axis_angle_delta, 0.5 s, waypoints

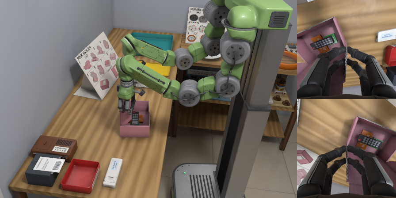R 521 -121 176, 1 0 -100, -36 93 -1, 0, tips 18 -6 146, 18 7 146, -18 7 146, -18 -6 145. L 519 117 177, 0 1 -100, 36 93 1, 0, tips 18 6 146, 18 -7 146, -18 -8 146, -18 4 146. Base. Camera 434 1310 1070, -1 -82 -57, -100 0 3

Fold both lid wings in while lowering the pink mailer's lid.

right position: -1.2 1.5 -0.3; rotation: 0.07 -0.20 -0.98 21.5; gripper: 0.0; thumb: 0.0 2.3 -1.4; index: 0.0 -3.3 -2.2; middle: 0.0 -3.2 -2.1; ring: 0.0 3.0 -2.0
left position: -1.1 -1.5 -0.3; rotation: -0.06 -0.22 0.97 21.2; thumb: 0.0 -2.3 -1.4; index: 0.0 3.2 -2.1; middle: 0.0 3.2 -2.1; ring: 0.0 -3.4 -2.3
base: 0.0 0.0 0.0
